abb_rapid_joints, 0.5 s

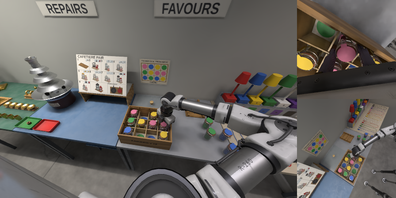R joints 54 102 -101 125 -85 74 104, 632 44 846, -1 0 -100, -58 -81 0, 54. Torso joints 614. Base. Camera 249 26 1412, 70 23 -67, 31 -95 0
MoveAbsJ [54.2,102.4,-100.8,124.6,-85.2,74.3,104.0], vmax, fine, tool0;
g_MoveTo 53.6;
Set_torso [614.1];
Set_base [0.0,0.0,0.0];

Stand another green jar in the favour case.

MoveAbsJ [57.6,106.5,-93.1,124.3,-77.5,78.3,98.5], vmax, fine, tool0;
g_MoveTo 56.6;
